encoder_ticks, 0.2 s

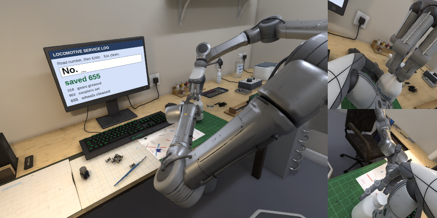R joints 90 33 -99 71 -36 55 98, 599 55 153, 0 0 -100, -40 92 0, 41, tips 14 22 134, 26 79 135, 7 79 135, -11 44 71. L joints 23 41 -39 112 62 -29 58, 601 59 80, -13 -90 -42, -99 14 0, 45, tips 13 -19 134, 25 -79 135, 7 -80 136, -11 -77 131. Torso joints 676. Camera -21 658 505, 76 -48 -44, -56 -83 -8
3071,2426,917,2860,1639,2669,3166,41,14,22,134,26,79,135,7,79,135,-11,44,71,2306,2516,1606,3319,2749,1712,2713,45,13,-19,134,25,-79,135,7,-80,136,-11,-77,131,676

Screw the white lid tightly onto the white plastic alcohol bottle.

3078,2431,918,2866,1640,2672,3171,45,14,21,134,26,81,135,7,82,135,-11,44,71,2306,2517,1607,3320,2749,1712,2713,30,12,-55,124,23,-59,131,6,-69,133,-11,-72,131,677
